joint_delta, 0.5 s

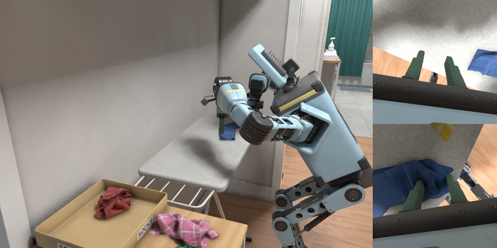R joints 141 53 -89 142 -76 86 -47, 348 -176 896, 8 8 -99, -69 -71 -11, 44. L joints 146 61 -83 116 111 -107 70, 432 294 990, 1 0 -100, 20 -98 0, 40. Torso joints 287. Base. Camera 168 1583 1466, 30 -90 -33, -95 -32 -1

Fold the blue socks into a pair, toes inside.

R496493498495492496503486 L500500500499500500500500
